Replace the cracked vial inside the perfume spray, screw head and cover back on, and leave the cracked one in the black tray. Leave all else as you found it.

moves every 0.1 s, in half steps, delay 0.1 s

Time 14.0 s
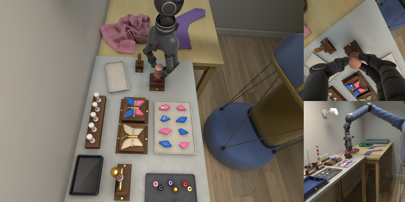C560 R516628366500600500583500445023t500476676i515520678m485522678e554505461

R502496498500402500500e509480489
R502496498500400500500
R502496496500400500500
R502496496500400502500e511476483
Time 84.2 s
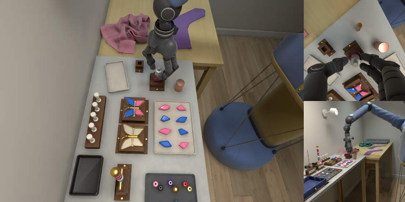C560 R515632366500600500581500442032t500472676i515526677m485526678e555502458

R502496496502400502500
R502496498502400502500e510478481
R502498496500400500500e512474479
R502496496500400500500
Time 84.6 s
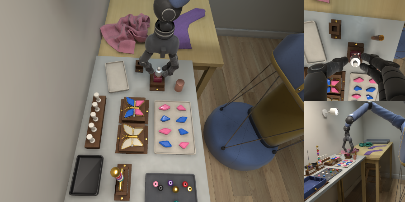C560 R515633366500600500598500520032t500472676i515526677m485526678e559495453

R502496496500398500500
R502496498500396500500e514474477
R504496498500396500500t500501500
R506498498502396500500t500507498i500495499m500495499
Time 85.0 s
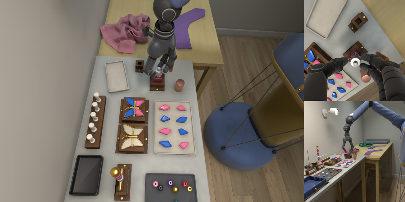C560 R515632365500600500565500576032t500472676i515526677m485526678e561490450

R504498498502396500500t500501500i500500501m500499500e514476473
R504498498500396500500t500508498i500494499m500493499
R504496498500396500500t500499501i500501501m500501501e516474475
R506496500500396500500t500506499i500495499m500495499
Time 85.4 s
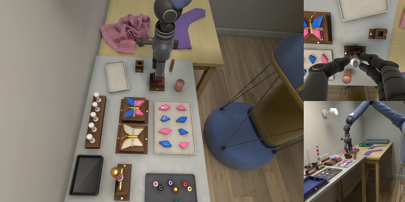C560 R516633365500600500485500599023t500477675i515523677m485522677e566483443

R506496500500398500500t500496502i500502501m500503501e519474469
R504498500500400500500t500497501
R502498500500402500500t500497501i500499501m500499501
R502496500500416500500i500495500m500496500e498502498
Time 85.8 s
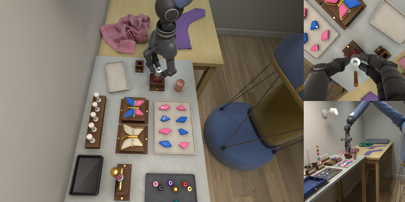C560 R517633365500600500428500569025t500476676i515523678m485523678e569478438

R502496500500438500500m500495500e482522521
R502498500500464500500i500495500m500495500e480526524
Ri500495500m500495500
Ri500501500m500495500
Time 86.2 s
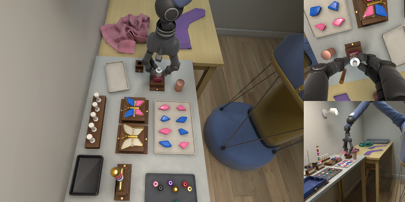C560 R516633366500600499404500528021t500475677i515519678m485518678e568479441

Ri500501500m500495500
Rt500503499i500497499m500498499
Rt500513495i500488496m500491496
Rt500517494i500486495m500488495
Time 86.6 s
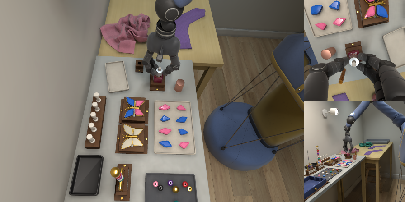C560 R517632366500600500404500528020t500475677i515519678m485516679e568479440

R502498498500506500500e487516509
R502498496500524500500t500517494i500486495m500487495e473538534
R502498498500548500500t500518493i500485494m500485494e464554547
R502498498500574500500t500519492i500484493m500484493
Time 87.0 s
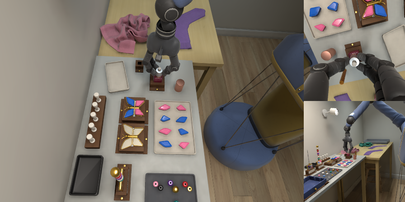C560 R517633365500600500408500539015t500478676i515516678m485515678e564485446

R502498496500592500500t500522490i500482492m500482492
R502496494500600500500t500524489i500480491m500480491
R500496496500602500500t500526488i500479491m500479491
R500496498500602500500e480532518
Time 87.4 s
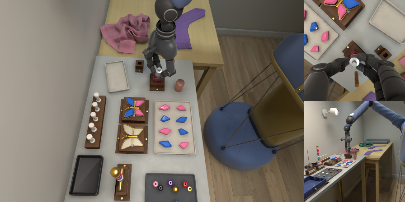C560 R516633365500600500444500583015t500478676i515516677m485515677e561491450

R500498498500602500500
R500498496500602500500
R500498498500602500500e485532517
R500498498500602502500
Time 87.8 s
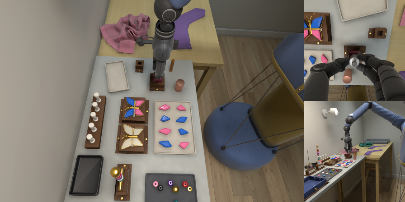C560 R516633365500600500516500599014t500478676i515516677m485515677e557497454

R500498498500602502500
R500498498498602502500e487532517
R500496500498602500500
R502496500500600500500
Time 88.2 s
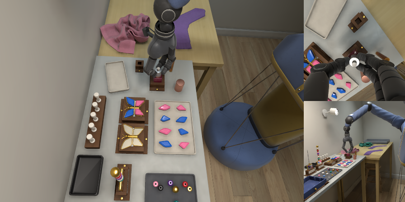C560 R516633366500600500584500554014t500478676i515516677m485515677e554504459

R500498500500602500500e487528513
R500498500500602502500
R502498500500602502500
R502498500500602500500e489528513
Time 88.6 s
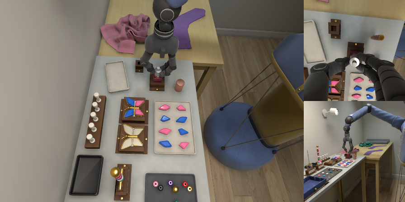C560 R515633366500600500600500492014t500478676i515516677m485515677e553508461

R502498500500600500500
R504496500500598502500
R504496500500598502500e493526511
R504498500500598500500
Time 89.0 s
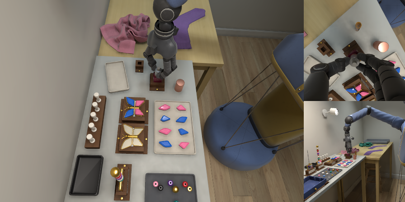C560 R516633366500600500569500427014t500478676i515516677m485515677e550514463

R504498498500596500500e492522505
R504496498500596500500
R504496498500598500500
R504498498500598500500e492524505
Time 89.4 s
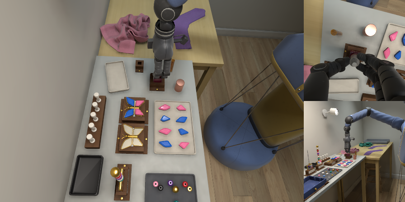C560 R516633366500600500495500400014t500478676i515516677m485515677e549520466

R504498498500596500500t500524489m500481491
R506498498500588500500t500518492i500483493m500486494e498506500
R506498498500574500500t500519492i500482493m500485494e509474491
R504498498500550500500t500522491i500481492m500481492e511464487
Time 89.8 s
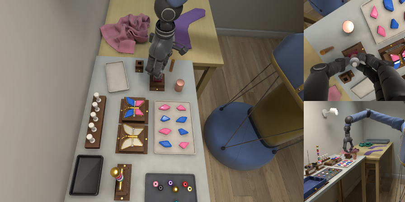C560 R516633366500600500435500424014t500479675i515515677m485516678e549519465

Rt500525489i500481492m500477490
R502498500500506500500i500483492m500476489
hold
Ri500484493
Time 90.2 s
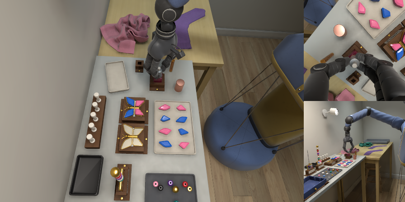C560 R516633366500600499424500435013t500479675i515512677m485517678e550517465

Rt500513495i500492496m500487495
R502496500502498500500t500499500i500499500m500499500
R502496500502496500500t500498500i500501500m500501500
R502496500500496500500t500497500i500503500m500502500
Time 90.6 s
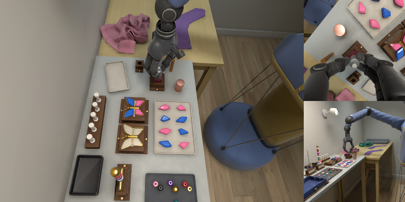C560 R516633366500600500425500434017t500477676i515513677m485518678e550516464

R504486500500486500500t500497500i500504500m500503500e508480497
R502464500500466500500t500493500i500512500m500509499e523446488
R504448498500446500500t500492500i500514500m500511499e529436486
R508446497500430500500t500492501i500516501m500511500e527448492
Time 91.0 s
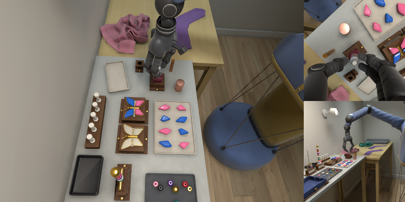C560 R517627366500600500442500419032t500470676i515523677m485526678e554507463

R512460497500418500500t500496501i500509501e521462494
R517476493500410500500e515472493
R523488492500402500500e511478491
R527494490502398500500e511476489
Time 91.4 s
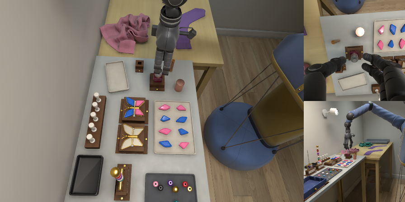C560 R520622365500600499504499400044t500466677i515532678m485532678e558499461

R529498490502396500500e511476487
R527498490500394500500e513476489
R527496490500394498500e513478489
R529498488500394498500e511478485
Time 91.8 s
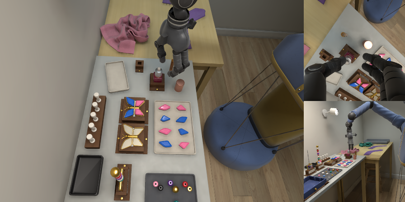C560 R525622364500600500572499431044t500466677i515532678m485532678e561493458

R529498488500394500500e511476483
R529498488500394500500e513476483
R531496488500394500500e514476481
R531496488500394498500e514476479
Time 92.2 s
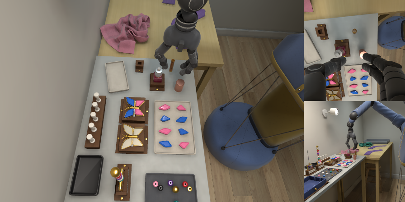C560 R531622361501600500600499502044t500466677i515532678m485532678e565487454

R529498488500396498500e514476479
R529502488500398500500e514478479
R527512488500410500500e497500488
R523526492500428500500e476530500
